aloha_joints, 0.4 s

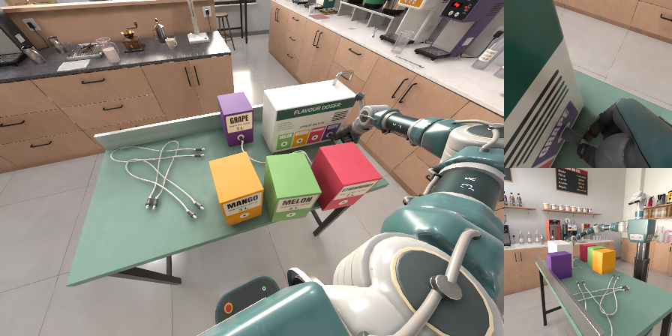R joints 85 80 -111 61 -78 43 -96, 512 -629 59, 45 46 -76, 1 -86 -51, 0, tips 18 48 123, 16 65 126, 7 45 64, -10 42 57, -22 41 52. Torso joints 758. Base. Camera 122 -37 612, 56 -24 -80, -40 -92 0
[1.478, 1.391, -1.945, 1.071, -1.369, 0.743, -1.668, 0.00, 0.018, 0.048, 0.123, 0.016, 0.065, 0.126, 0.007, 0.045, 0.064, -0.010, 0.042, 0.057, -0.022, 0.041, 0.052, 0.758, 0.000, 0.000, 0.000]

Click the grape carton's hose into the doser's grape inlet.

[1.459, 1.385, -1.943, 1.043, -1.339, 0.737, -1.698, 0.23, 0.013, 0.018, 0.124, 0.015, 0.069, 0.125, 0.007, 0.043, 0.075, -0.010, 0.040, 0.066, -0.022, 0.040, 0.058, 0.758, 0.000, 0.000, -0.001]
